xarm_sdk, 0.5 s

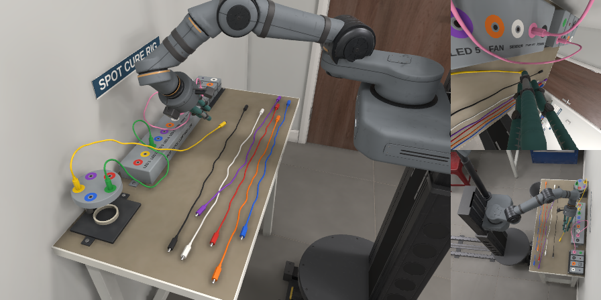R 598 -8 84, -15 -65 -74, 76 -55 34, 23. Base. Camera 234 837 632, 26 -75 -61, -95 -32 -1
arm.set_servo_cartesian([598.5, -7.8, 83.7, 155.6, 35.5, 39.2])
arm.set_gripper_position(154)
base.move(0.0, 0.0, 0.0)

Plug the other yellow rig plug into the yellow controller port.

arm.set_servo_cartesian([596.9, -19.4, 64.1, 154.2, 37.0, 35.4])
base.move(0.1, 0.0, 0.0)
